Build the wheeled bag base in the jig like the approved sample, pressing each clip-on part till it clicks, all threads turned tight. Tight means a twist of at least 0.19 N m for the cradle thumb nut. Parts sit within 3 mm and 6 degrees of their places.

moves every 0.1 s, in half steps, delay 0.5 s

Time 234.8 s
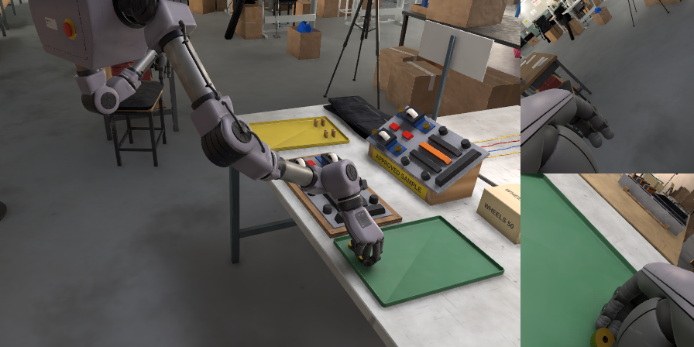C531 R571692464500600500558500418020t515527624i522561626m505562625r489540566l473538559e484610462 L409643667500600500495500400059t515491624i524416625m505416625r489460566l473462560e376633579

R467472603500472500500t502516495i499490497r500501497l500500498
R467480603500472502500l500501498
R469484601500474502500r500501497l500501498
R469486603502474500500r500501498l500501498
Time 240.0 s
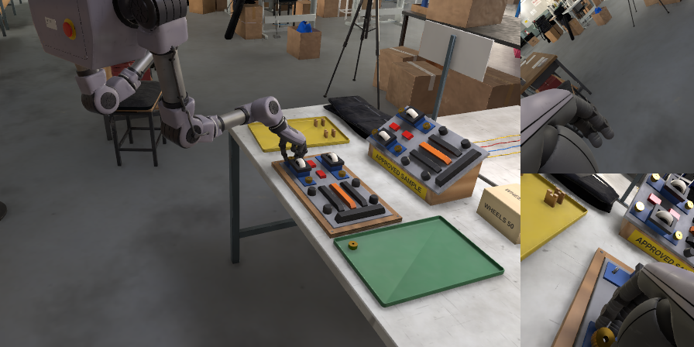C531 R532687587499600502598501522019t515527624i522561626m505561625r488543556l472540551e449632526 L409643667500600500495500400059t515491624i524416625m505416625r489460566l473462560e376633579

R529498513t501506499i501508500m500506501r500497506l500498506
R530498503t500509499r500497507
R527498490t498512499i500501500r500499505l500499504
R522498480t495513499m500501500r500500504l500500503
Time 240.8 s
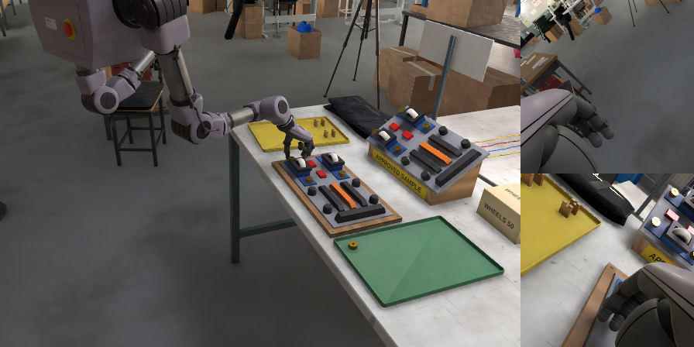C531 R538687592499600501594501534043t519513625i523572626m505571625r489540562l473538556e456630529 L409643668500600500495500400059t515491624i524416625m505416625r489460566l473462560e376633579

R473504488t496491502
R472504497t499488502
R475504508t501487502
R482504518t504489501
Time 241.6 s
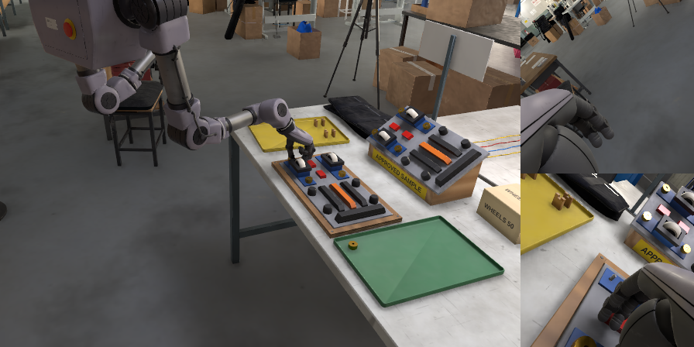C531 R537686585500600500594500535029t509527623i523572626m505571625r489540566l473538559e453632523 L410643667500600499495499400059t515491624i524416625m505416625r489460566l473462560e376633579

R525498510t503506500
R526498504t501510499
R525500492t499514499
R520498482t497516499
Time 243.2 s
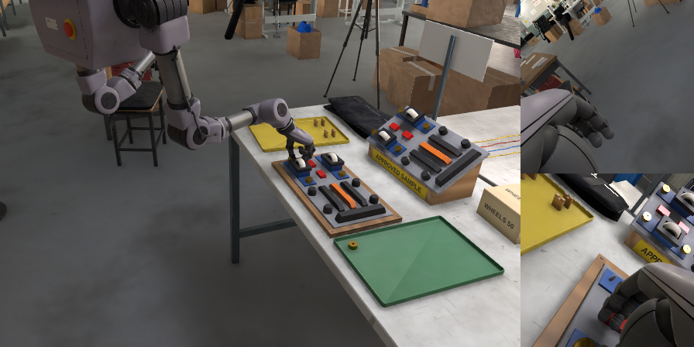C531 R537686585500600500594500534025t509531622i523572626m505571625r489540566l473538559e453632523 L410643667500600500495500400059t515491624i524416625m505416625r489460566l473462560e376633579

Rt502506500
R503498510t501505500
R508498519t501506500
R516498525
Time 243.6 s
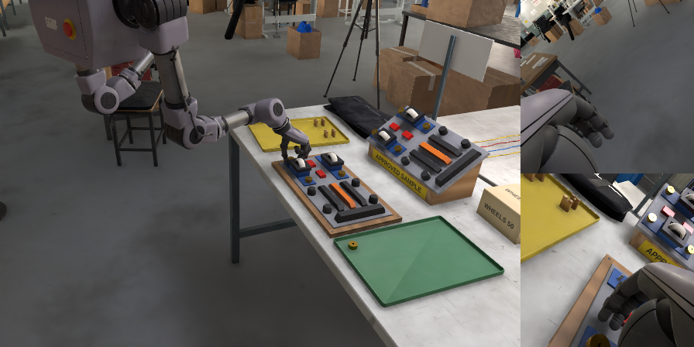C531 R534687587500600500594500535040t512516624i523572626m505571625r489540566l473538559e451632524 L409643667500600500495500400059t515491624i524416625m505416625r489460566l473462560e376633579

R522498520t502508499
R527496512t502512499
R532496503t501514498
R529498491t499516498
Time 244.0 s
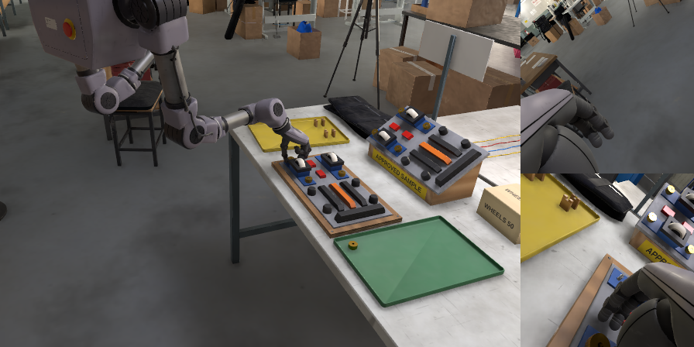C531 R534687587500600500594500535039t514518625i523572626m505571625r489540566l473538559e451632525 L409643667500600500495500400059t515491624i524416625m505416625r489460566l473462560e376633579

R520498480t496512497
R508500473t494507498
R497500472t494502499
R486502475t496498501
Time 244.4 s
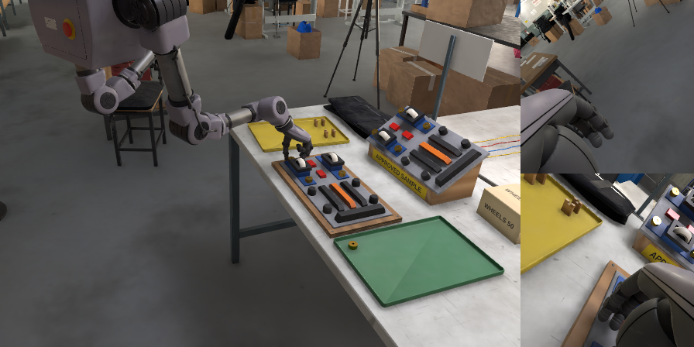C531 R537687592499600500594501534043t517514625i523572626m505571625r489540566l473538559e455631528 L409643668500600500495500400059t515491624i524416625m505416625r489460566l473462560e376633579

R478502482t498494501
R473504490t499491502
R472504499t500489502
R475504508t502486503
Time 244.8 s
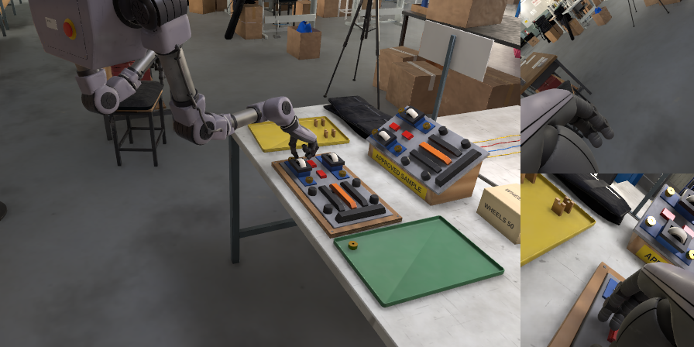C531 R541686589500600500594500534026t516531622i523572626m505571625r489540566l473538559e457631527 L410643667500600500495500400059t515491624i524416625m505416625r489460566l473462560e376633579

R482504518t504487503
R494500527t505491502
R507498528t504496501
R516498521t503500500
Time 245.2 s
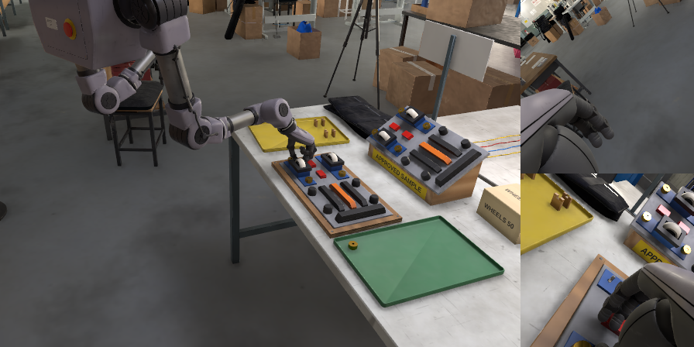C531 R538686585500600500594500535023t512533622i523572626m505571625r489540566l473538559e454632523 L410643667500600499495499400059t515491624i524416625m505416625r489460566l473462560e376633579

R522498518t503505499
R525500510t502508499
R528498503t501511499
R525498492t499514499
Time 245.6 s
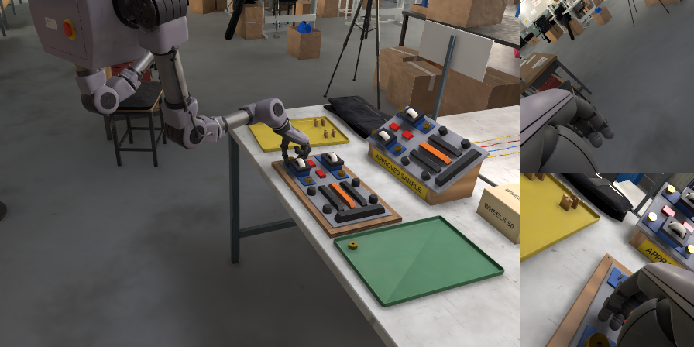C531 R534687588500600500594500535040t513517625i523572626m505571625r489540566l473538559e451632525 L409643667500600500495500400059t515491624i524416625m505416625r489460566l473462560e376633579

R520498482t496515498
R508500473t494512498
R499500468
R487502469t492500500
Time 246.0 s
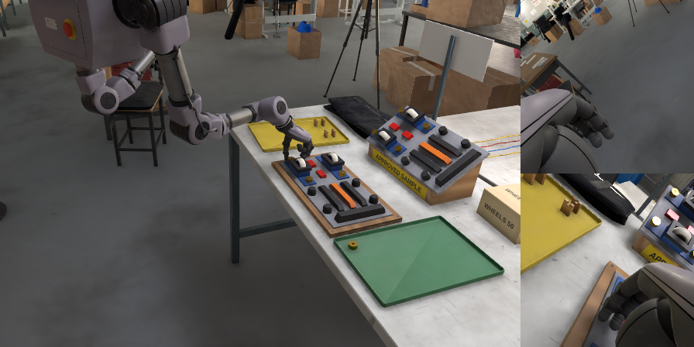C531 R537687592499600500594501534046t518511625i523572626m505571625r489540566l473538559e455631529 L409643667500600500495500400059t515491624i524416625m505416625r489460566l473462560e376633579

R478506476t493495501
R473504486t495492502
R469504495t497488503
R472506507t500485503
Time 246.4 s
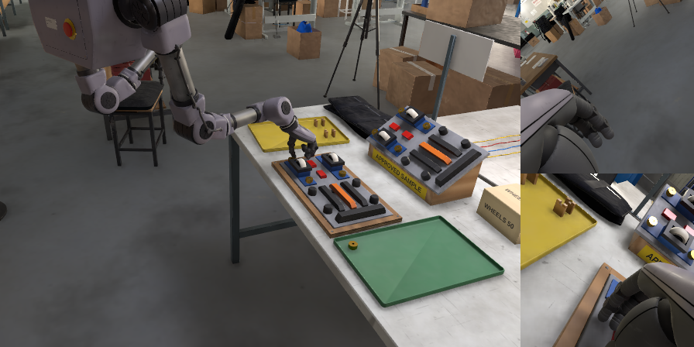C531 R541687590500600501594500534028t521528623i523572626m505571625r489540566l473538559e457631527 L409643668500600500495500400059t515491624i524416625m505416625r489460566l473462560e376633579

R477506514t502485503
R489502515t505489501
Rt505495501
Rt504499500
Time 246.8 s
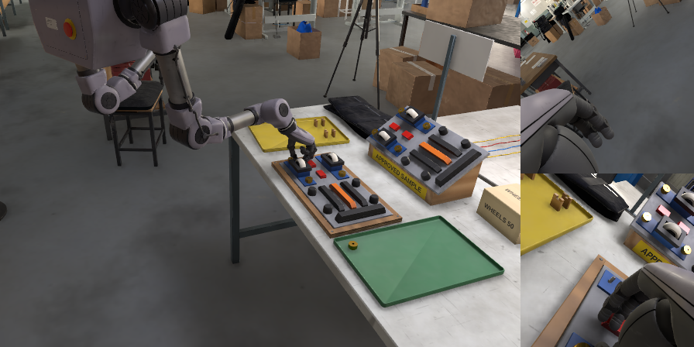C531 R538686585500600500594500534022t512534622i523572626m505571625r489540566l473538559e454632523 L410643667500600500495500400059t515491624i524416625m505416625r489460566l473462560e376633579

Rt502504500
Rt501506499
R503502508
R508502517t500505499
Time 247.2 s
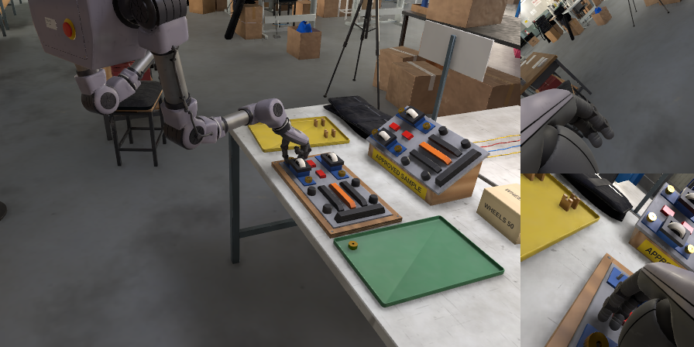C531 R534687587500600500594500535039t512518625i523572626m505571625r489540566l473538559e451632524 L409643667500600500495500400059t515491624i524416625m505416625r489460566l473462560e376633579

R514500523t500506499
R522498520t501508499
R527498512t502511499
R532496503t501514499
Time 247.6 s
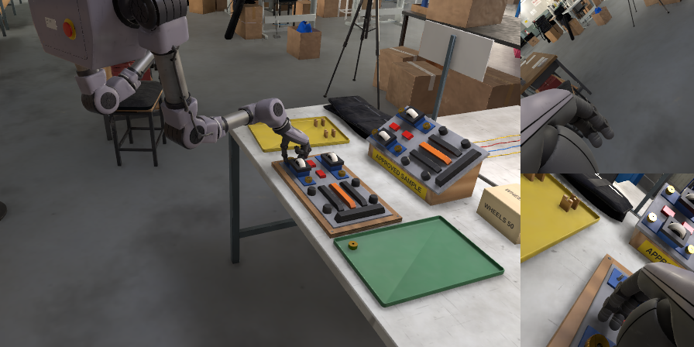C531 R534687587500600500594500535039t515518625i523572626m505571625r489540566l473538559e451632524 L409643667500600500495500400059t515491624i524416625m505416625r489460566l473462560e376633579

R529498491t499517499
R522498480t496516498
R509500471t493509499
R497500470t493502499
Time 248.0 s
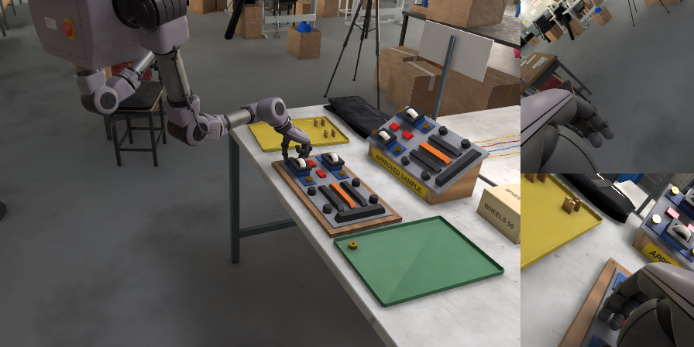C531 R536688591499600500594501535043t515513625i523572626m505571625r489540566l473538559e454631528 L409643667500600500495500400059t515491624i524416625m505416625r489460566l473462560e376633579

R486504473t496497500
R479506470t497494501
R474508478t498490502
R469508495t499487502m500499500
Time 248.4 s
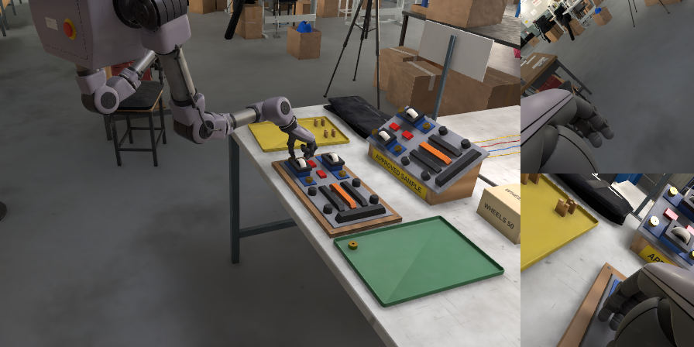C531 R540687591500600500594500534028t520528624i523572626m505571625r489540566l473538559e457630528 L409643668500600500495500400059t515491624i524416625m505416625r489460566l473462560e376633579

R475506508t501486502
R479506516t503487502
R494500523t505492501
R504498526t504496501
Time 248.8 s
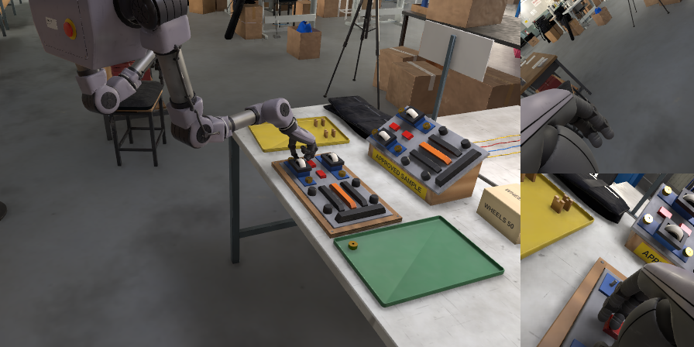C531 R539686586501600500594499535023t514534622i523572626m505572625r489540566l473538559e455632523 L410643667500600500495500400059t515491624i524416625m505416625r489460566l473462560e376633579

R514500521t503500500
R522500518t503504500
R527498510t502508500
R528496503t501511500
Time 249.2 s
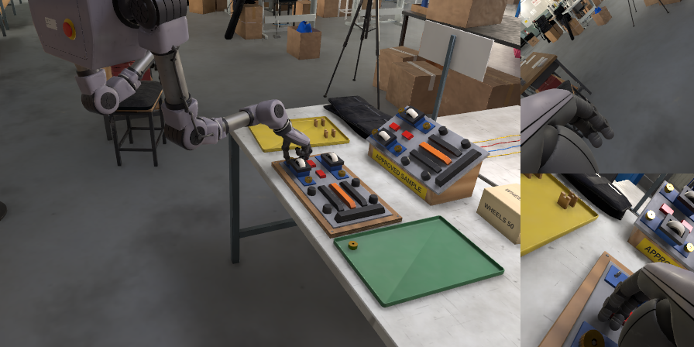C531 R534687586500600500594500535036t512520624i523572626m505571625r489540566l473538559e451632524 L409644667500600500495499400059t515491624i524416625m505416625r489460566l473462560e376633579

R525498492t498514499
R520498482t496516498
R510500473t494513498
R501500466t493509498
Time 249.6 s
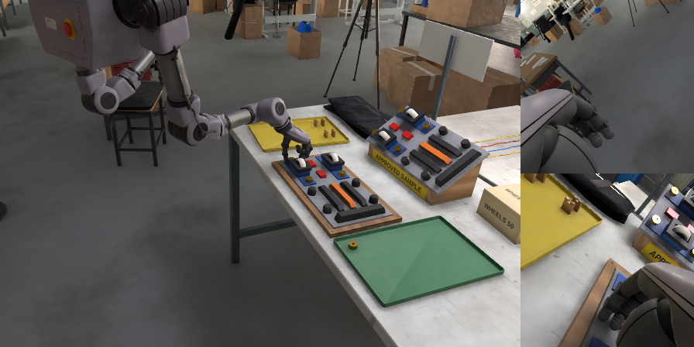C531 R536688591499600500594501535045t516511625i523572626m505571625r489540566l473538559e454631528 L409643667500600500495500400059t515491624i524416625m505416625r489460566l473462560e376633579

R491500467t491502500
R479506470t492496500
R472508480t492492502
R469508493t494488502m500501500
